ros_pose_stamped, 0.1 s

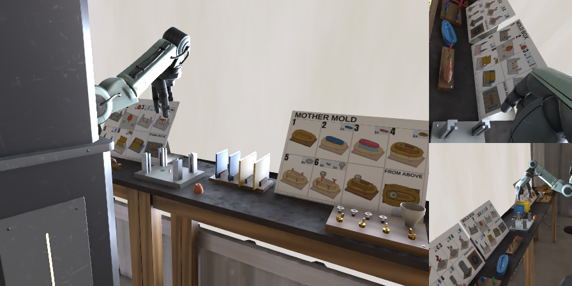R 224 -509 259, 1 0 -100, 94 -33 1, 60, tips 20 0 149, 19 105 150, 7 52 90, -13 48 80. Base. Camera -681 117 402, 69 -69 -23, -70 -71 1
pose: {position: {x: 0.2238, y: -0.5093, z: 0.2594}, orientation: {x: 0.817, y: 0.577, z: 0.005, w: 0.004}}
gripper: {position: 0.0597}
thumb: {thumb_x: 0.0197, thumb_y: 0.0000, thumb_z: 0.1488}
index: {index_x: 0.0194, index_y: 0.1053, index_z: 0.1499}
middle: {middle_x: 0.0075, middle_y: 0.0524, middle_z: 0.0899}
ring: {ring_x: -0.0134, ring_y: 0.0482, ring_z: 0.0798}
base: {forward: 0.0000, left: 0.0000, turn_left: 0.000}

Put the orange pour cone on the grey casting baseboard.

pose: {position: {x: 0.1710, y: -0.5120, z: 0.2245}, orientation: {x: 0.883, y: 0.469, z: 0.004, w: 0.009}}
gripper: {position: 0.0453}
thumb: {thumb_x: 0.0197, thumb_y: 0.0110, thumb_z: 0.1488}
index: {index_x: 0.0194, index_y: 0.0942, index_z: 0.1499}
middle: {middle_x: 0.0078, middle_y: 0.0527, middle_z: 0.0898}
ring: {ring_x: -0.0135, ring_y: 0.0482, ring_z: 0.0799}
base: {forward: 0.0001, left: 0.0000, turn_left: 0.000}
